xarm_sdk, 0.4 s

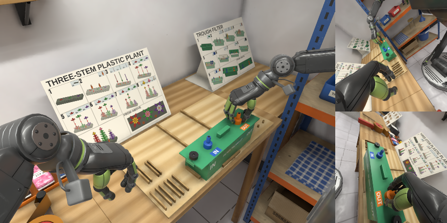R 410 -309 112, 0 0 -100, 62 78 0, 22, tips 15 28 125, 21 65 126, 4 65 126, -12 61 121, -27 63 109. L 388 183 201, -1 0 -100, -1 100 0, 20, tips 15 -30 124, 24 -64 126, 6 -65 126, -10 -40 66, -21 -39 60. Base. Camera 110 300 614, 59 -54 -60, -67 -74 0
right.set_servo_cartesian([409.7, -308.6, 111.5, 179.9, 0.2, 141.6])
right.set_gripper_position(194)
right.move_thumb(15.3, 28.0, 125.3)
right.move_index(21.1, 64.9, 126.1)
right.move_middle(3.8, 65.0, 126.1)
right.move_ring(-12.1, 61.1, 121.3)
right.move_little(-27.2, 63.1, 108.9)
left.set_servo_cartesian([388.4, 183.3, 201.2, -179.9, -0.4, -179.6])
left.set_gripper_position(174)
left.move_thumb(14.6, -29.6, 124.3)
left.move_index(23.6, -63.9, 125.5)
left.move_middle(6.2, -64.6, 125.8)
left.move_ring(-9.7, -40.3, 66.0)
left.move_little(-21.0, -38.6, 59.5)
base.move(0.0, 0.0, 0.0)

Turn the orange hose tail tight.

right.set_servo_cartesian([409.5, -309.0, 110.4, 180.0, 0.2, 141.1])
right.set_gripper_position(40)
right.move_thumb(16.8, 53.2, 115.9)
right.move_index(20.0, 52.3, 121.0)
right.move_middle(4.8, 58.2, 122.5)
right.move_ring(-12.1, 62.1, 121.4)
right.move_little(-27.3, 63.7, 108.8)
left.set_servo_cartesian([388.2, 183.1, 201.2, -179.9, -0.4, -179.6])
left.set_gripper_position(173)
left.move_thumb(14.7, -29.5, 124.3)
left.move_index(23.6, -63.1, 125.6)
left.move_middle(6.1, -64.7, 125.7)
left.move_ring(-9.8, -40.4, 65.9)
left.move_little(-20.7, -38.6, 59.5)
